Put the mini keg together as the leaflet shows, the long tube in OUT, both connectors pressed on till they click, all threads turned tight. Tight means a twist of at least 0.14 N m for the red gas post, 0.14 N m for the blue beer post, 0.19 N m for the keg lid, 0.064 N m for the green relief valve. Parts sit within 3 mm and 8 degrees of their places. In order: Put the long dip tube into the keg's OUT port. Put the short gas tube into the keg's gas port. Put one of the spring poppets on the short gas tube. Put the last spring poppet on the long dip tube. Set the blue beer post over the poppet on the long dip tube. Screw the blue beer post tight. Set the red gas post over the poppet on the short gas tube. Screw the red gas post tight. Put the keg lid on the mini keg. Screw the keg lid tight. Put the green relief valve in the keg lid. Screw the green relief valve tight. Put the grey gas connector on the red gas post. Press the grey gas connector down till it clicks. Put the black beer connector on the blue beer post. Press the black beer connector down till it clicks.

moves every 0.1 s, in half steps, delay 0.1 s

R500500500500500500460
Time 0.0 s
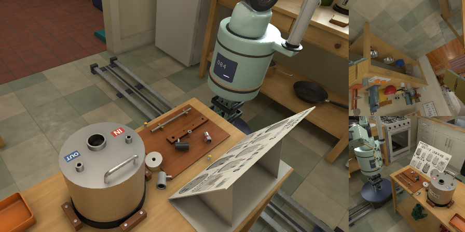C545 R411566478430566473505466406176e550426524

R506508494498502498460
R516518487496504492460
R533538471492508486460
R549556456489512478460
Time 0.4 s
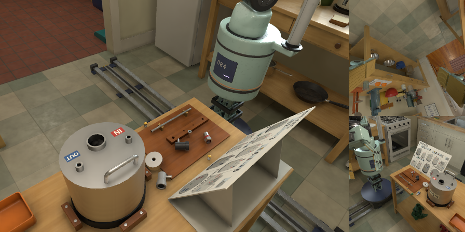C545 R414569476432568473501464407145e549426523

R562570446485516472460
R566572444485520470460
R562568448485524470460
R558562450487524472460
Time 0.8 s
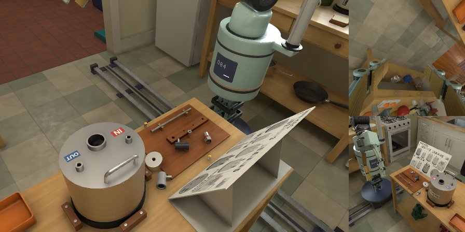C545 R427584464443578474477455414080e546428516

R553558454489522474460
R547552457491522478463
R539544461493520480500
R537540467495520482500
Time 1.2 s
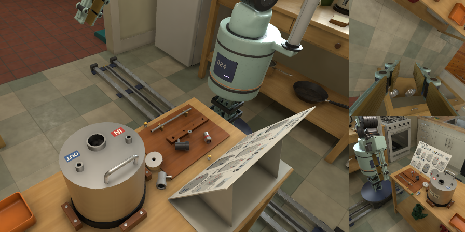C545 R436594457453585477456455423028e542430510

R537538467495520482500
R537540467495526482500
R543546463495534478500
R547554459495538476500
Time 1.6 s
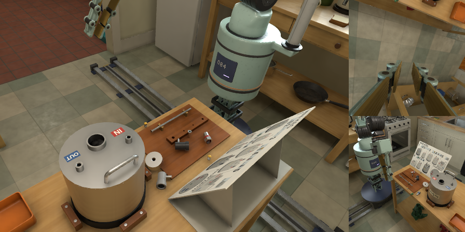C545 R444603450461590482435459435028e539433503

R549558458495544474500
R551560458495552472500
R551560456495556472500
R549558458495556474500
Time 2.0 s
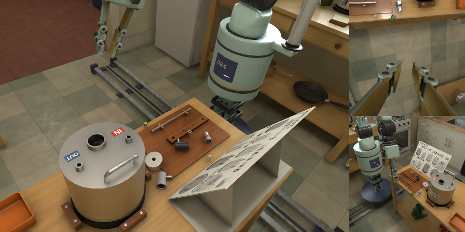C545 R455615441474596492410472466028e533439491

R549556460497556476500
R547556457499558476500
R549558458501558476500
R549562456503558478500
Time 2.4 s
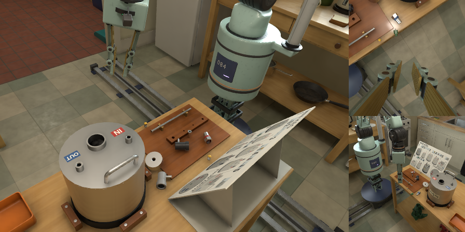C545 R464626434486599499401486503028e528445481

R552568452507556478500
R554572448509556480500
R556574446511552482500
R556574446511546484500
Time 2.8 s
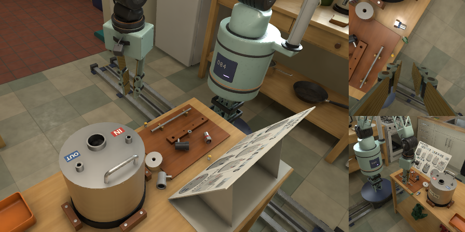C545 R477642422503599509412498548028e520460460

R550576444510540486500
R546576445510536488500
R535566453508530490500
R525552465504522492500
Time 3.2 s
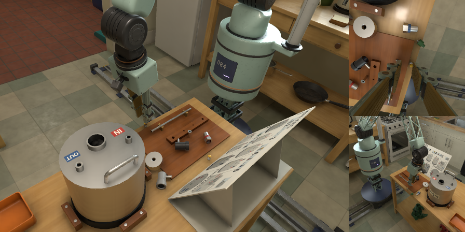C545 R487658410515597517429499570028e515476444

R513532476500510496500
R504520486498502498500
hold
R500502500
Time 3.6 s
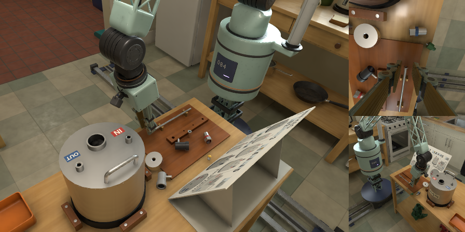C545 R489663407518597518432499574028e513481439

hold
hold
R500516502
R504530504
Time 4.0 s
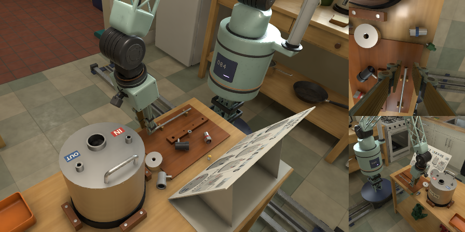C545 R489664407518597517432500574028e513481439

R506538504498500500500
R506532502
R502518500498500502500
hold
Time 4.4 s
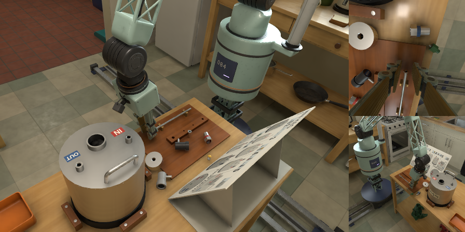C545 R490671407518597516432500573028e511485437

hold
R500500500
R500502500500500500472
hold
R500500500
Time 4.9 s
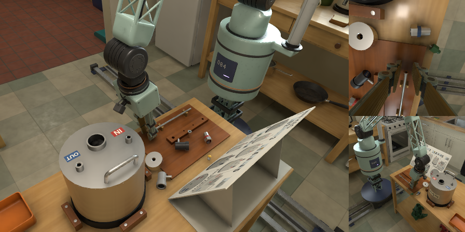C545 R490671407517597516432500573028e511485437

hold
hold
hold
hold
hold
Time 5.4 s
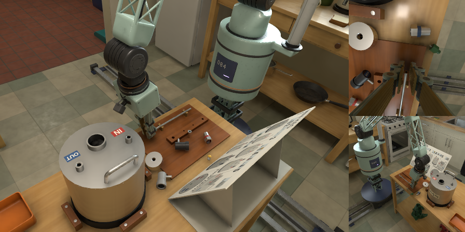C545 R490671407517597516432500573013e511485437

R500496500
R500482500
R500462500
R498430498
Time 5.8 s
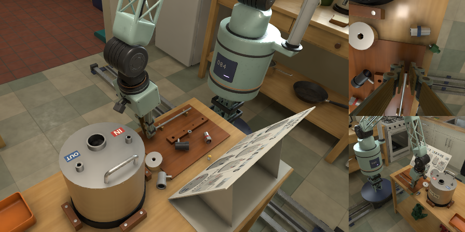C545 R490668407517597516432500573012e513482439

R498406496
R496394492
R494394488
R491396482
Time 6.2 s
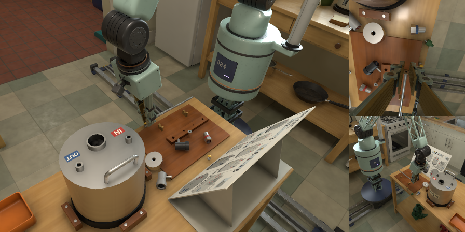C545 R490651406516598514432500574012e518471445

R489396478
R487400474500498502500
R485400470494498508500
R481402465483494519500
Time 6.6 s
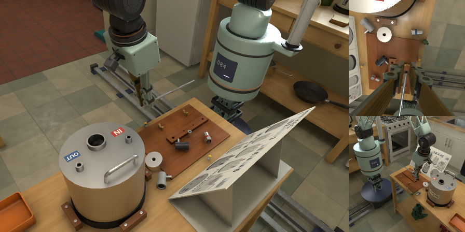C545 R487626401515598514432500573012e528458455

R479402461475490531500
R479404455469488539500
R476404449465488541500
R472410447461486541500
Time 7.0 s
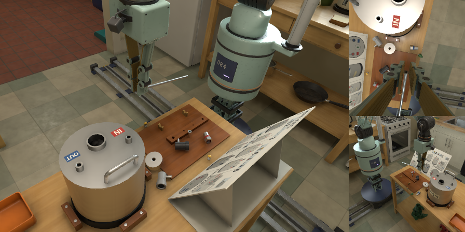C545 R483606392492600496427497568012e545443469

R472414445455486539500
R474420443451486536500
R472422443451486534500
R470428439451484534500
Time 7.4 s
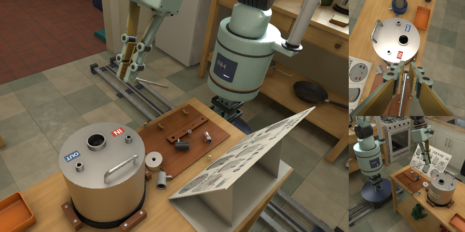C545 R477588380468588464421497562012e555434483

R470432437453484533500
R468434431453486533500
R464434427453488533500
R460438421455488529500
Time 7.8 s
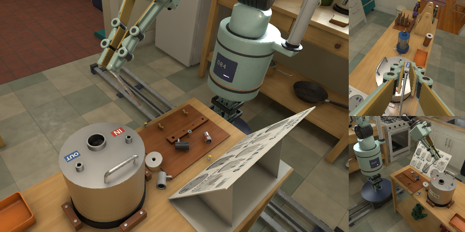C545 R470573366456562435416497554012e554434484

R459442417457484523500
R457456413461482517500
R457470411464482515500
R464496425472486511500
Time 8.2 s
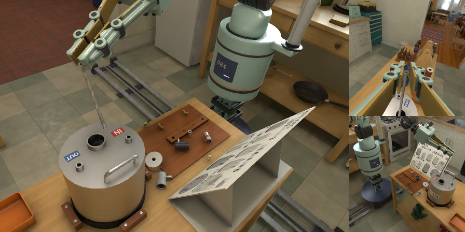C545 R461562349457535417411499545012e543441474

R474520449482490505500
R487528474490494502500
R494526490
R498514498
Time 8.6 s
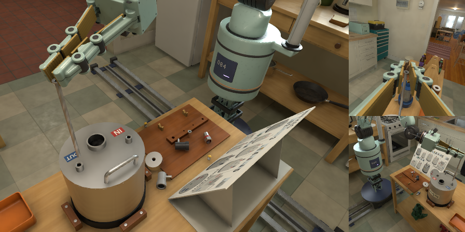C545 R457565339462524411408500539012e534449466

hold
R500502500
hold
hold
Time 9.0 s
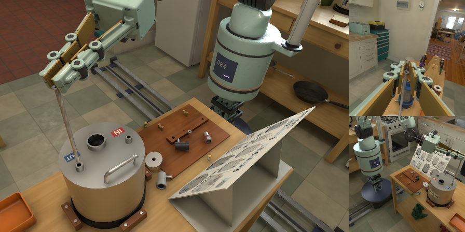C545 R457566339462524411408500539012e534449466

R500504500
R500508500
R500514500498500502500
R500520502
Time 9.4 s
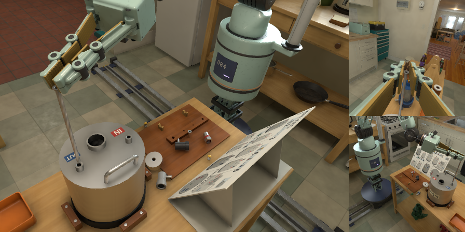C545 R457567339462524411408500540012e533449466

R500524502
R500526500
R500544500
R500570500
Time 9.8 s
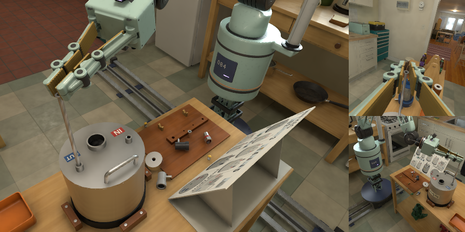C545 R457572339462523411408500540012e530454461

R498588498
R498596498
R500596500
R502596502
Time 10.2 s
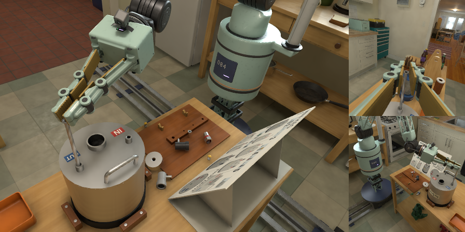C545 R457591339462523411408500539012e520466451

R500596500
R500596500
R500582500
R500558502
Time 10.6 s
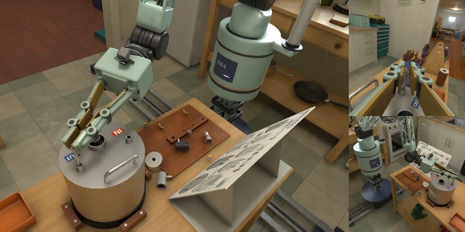C545 R457612339462523411408500539012e511481441

R500538502
R500526500
R500516500
R500506500
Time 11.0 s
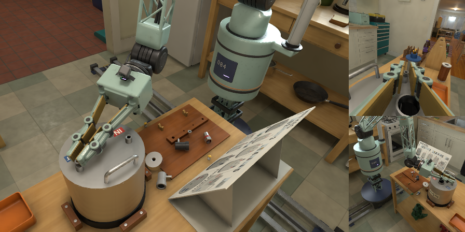C545 R457620339462523411408500539012e509486438

hold
hold
R500498500500500500517
R500500500
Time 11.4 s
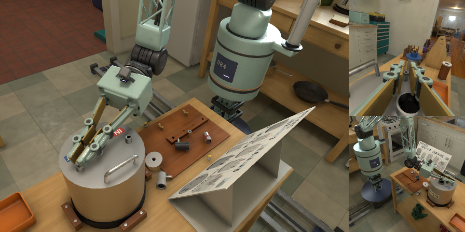C545 R457620339462523411408500539012e509486438

hold
hold
hold
hold
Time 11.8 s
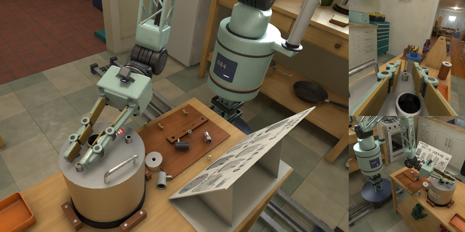C545 R457620339462523411408500540030e509486438

R502496502
R504484512
R511470526502498500500
R527456547504494500500
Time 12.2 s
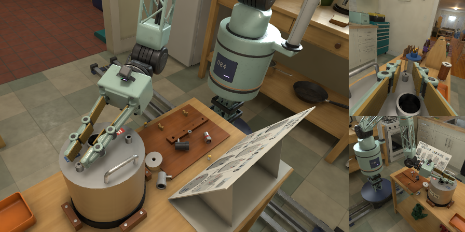C545 R457618341462523411408500540030e510483440

R540450565506490500500
R550462578508486500500
R558482580510482498500
R562500580510478498500
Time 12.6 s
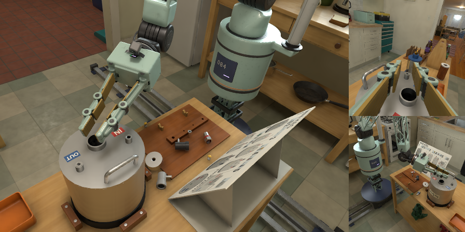C545 R466609355468528410406498533030e513470453

R566512580512476500500
R566526576514474498500
R566532574514472498500
R566538572516470499500
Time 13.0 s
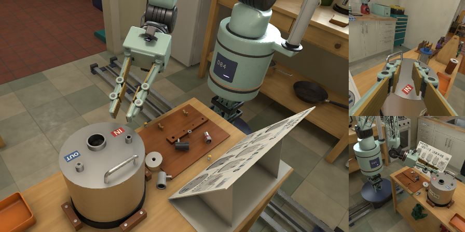C545 R480612372481536408402495518030e509465463

R566544570516468499500
R566548570518468499500
R564552568518468499500
R566554564518468499500
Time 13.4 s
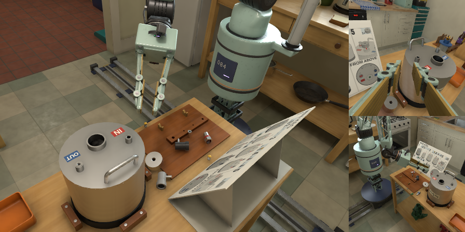C545 R492620385497544410400494500030e505465469

R564558562518468497500
R564562560518470497500
R562566560518472499500
R562568556516476499500
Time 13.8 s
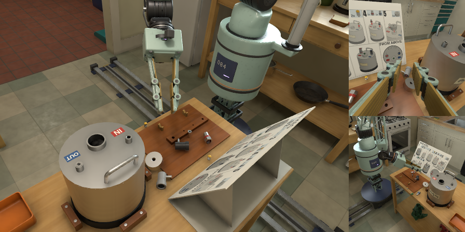C545 R507633400516555418403495477030e497469472

R560570552514478498500
R559574546512480498500
R555574540512482498500
R541564525510486498500
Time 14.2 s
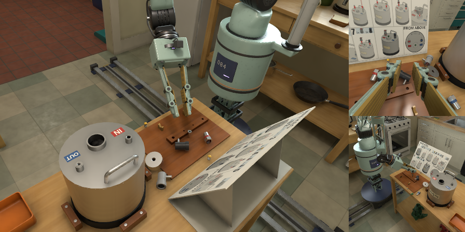C545 R519646410526561425406497465030e491477470

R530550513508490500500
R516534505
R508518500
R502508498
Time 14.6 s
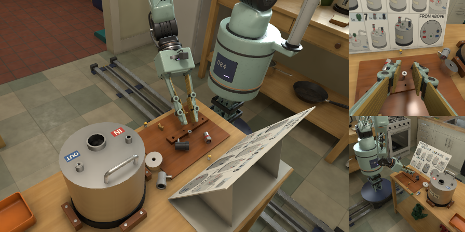C545 R526657414531564430409499459030e485487464

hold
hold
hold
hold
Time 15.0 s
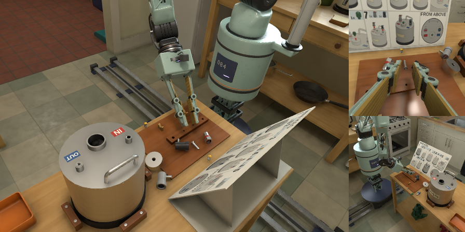C545 R526658413532564430409499458030e485487463

R504498492514508500516
R509496482528518503500
R515494476536528505500
R511496478538534505500
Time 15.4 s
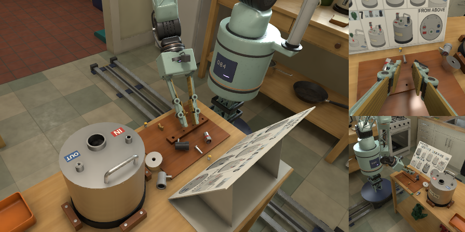C545 R527658412528570434407503464033e494481460

R511496480538540503500
R511496482538544503500
R509496484536550501500
R509496484534554499500
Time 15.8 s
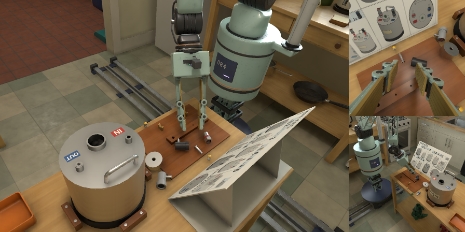C545 R529657407509587452400508497046e526464449

R509496484532558499500
R513498480534558497500
R513500482530550497500
R506500486520530499500
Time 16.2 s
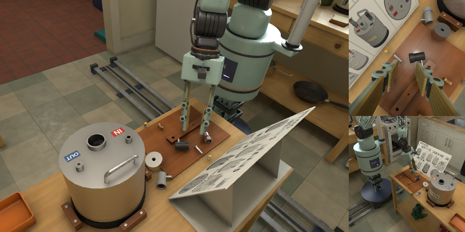C545 R530657404497595470406508534046e541459444

R502500494510514500500
R500500496506508500500
R500502496506506502500
R498502496506506502500
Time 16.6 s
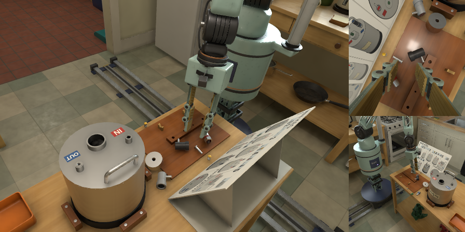C545 R531657402494598481413504550046e548459441

R500500496506508500500
R504500494504508498500
R508502494504506498500
R506502496504506498500
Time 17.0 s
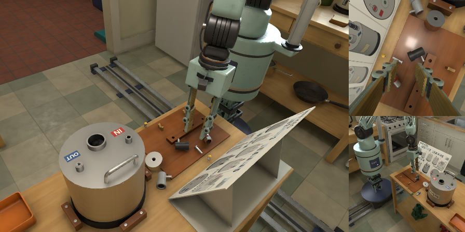C545 R532658401493599486416502555046e550460439

R500502498506508500500
R498502498506508502500
R498502496506508502500
R500502496506508502500
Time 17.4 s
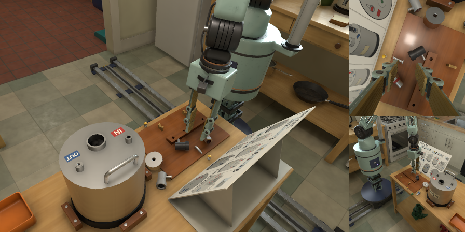C545 R532658400493599490419500559046e551461438

R502504494508512500500
R504516492516528499500
R506526490522542497500
R504528492518534499500
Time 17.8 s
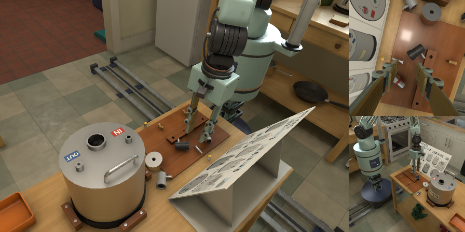C545 R533659399492600498427496568046e553463435

R502520496508520500500
R500510500502508500500
hold
R500500502
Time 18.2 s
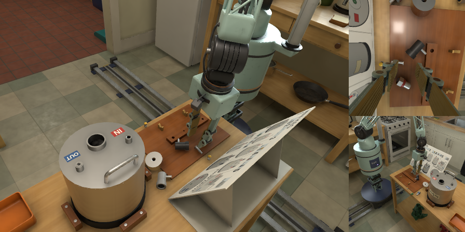C545 R533664398494599508440490580046e553469428

hold
R500500500498502500479
R500498500498512496500
R500496500498524492500
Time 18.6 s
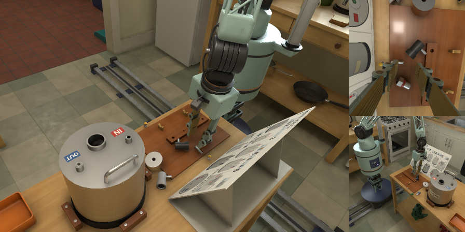C545 R534664398494600507441491580046e552468429

R500494498496536488500
R502492498495546484500
R500492498493552484500
R500494498493554482500
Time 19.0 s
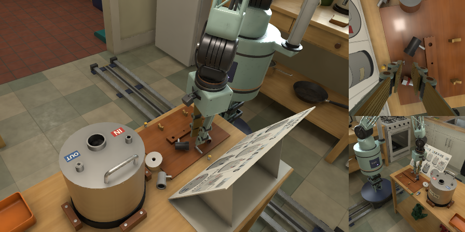C545 R534663398505600505467497594025e546467432

R500494500493554482500
R498494498493554482500
R500492498493556482500
R500494500493556482500
